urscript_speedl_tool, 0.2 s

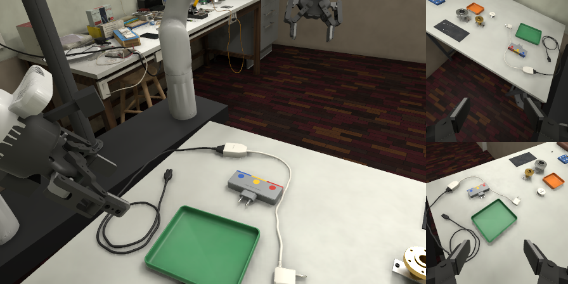R -159 288 311, 55 81 22, 43 -5 -90, 85. L 241 266 824, -13 80 -58, -99 -13 4, 85. Camera 518, -4 58 81, 100 7 0

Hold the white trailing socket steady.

speedl(in_tool([0.047, -0.103, 0.098, 0.21, 0.05, 0.42]), a=5) # right
rq_move(0) # right
speedl(in_tool([0.017, 0.080, 0.107, 0.14, -0.24, -0.54]), a=5) # left
rq_move(0) # left
